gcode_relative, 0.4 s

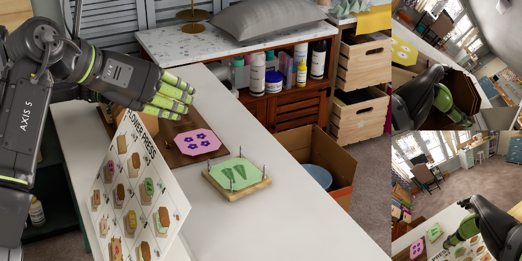R 411 -239 479, 38 68 -63, 82 -56 -11, 96, tips 15 -12 123, 21 106 124, 4 106 125, -13 107 122, -28 104 102. L 374 359 101, 20 -98 -7, -98 -20 1, 96, tips 16 25 116, 21 -114 119, 4 -112 122, -12 -114 118, -28 -104 102. Base. Camera 357 -999 870, 13 83 -54, 98 -17 -4

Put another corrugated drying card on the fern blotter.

T2 G91 G1 X-2.1 Y10.6 Z33.5 A6.0 B0.5 C0.0 S96.0
T2 M100 (ring) -0.1 2.8 1.1
